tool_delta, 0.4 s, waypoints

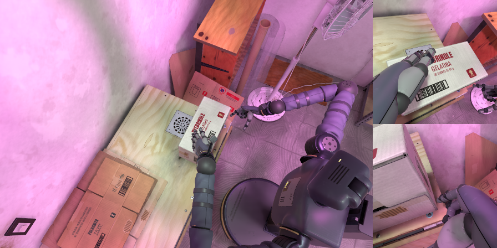R 286 1273 537, -53 67 -52, -55 20 81, 65, tips 15 -7 124, 15 103 125, 6 43 74, -10 40 66, -21 39 60. L 124 1066 353, 64 65 41, 74 -36 -57, 30, tips 55 -104 75, 26 -144 97, 5 -153 102, -18 -145 98, -40 -123 85. Base. Camera 2161, 0 93 38, 100 0 0

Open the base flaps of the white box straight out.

R490507515475495480472t500520485i501479488m500500500r500500500l500500499 L510479528505489526499t500499499i500500500m500500500r500500500l500500501 B500500500
